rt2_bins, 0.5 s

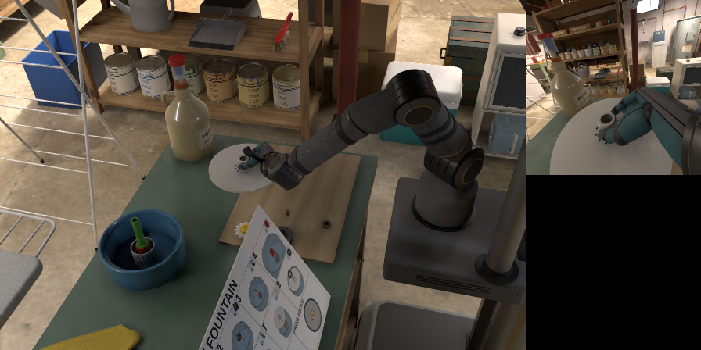R 549 20 147, 80 -11 -59, -14 -99 0, 15, tips 12 19 104, 13 55 105, 6 37 53. Base. Camera 151 1020 1063, 25 -70 -67, -96 -28 -6

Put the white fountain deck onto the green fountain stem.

0 189 191 149 128 128 190 255 128 128 128 128 128 128 128 128 128 128 128 128
